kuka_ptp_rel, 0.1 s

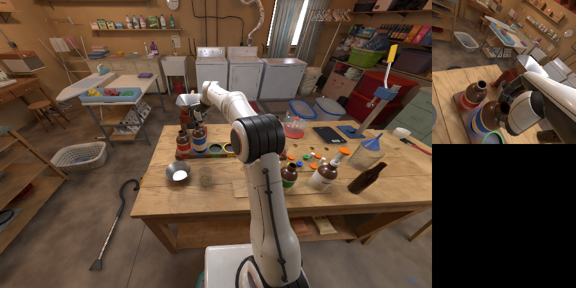R joints -13 32 71 3 50 -39, 779 226 235, 0 1 -100, 86 50 0, 29, tips 22 43 176, 34 92 178, 9 94 178, -14 60 79, -31 59 72. Torso joints 573. Base. Camera 27 153 747, 75 -4 -66, -5 -100 0

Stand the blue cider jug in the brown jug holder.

PTP_REL {A1 -0.02, A2 -0.05, A3 0.14, A4 0.02, A5 -0.23, A6 0.03}
GRIP(13.9)
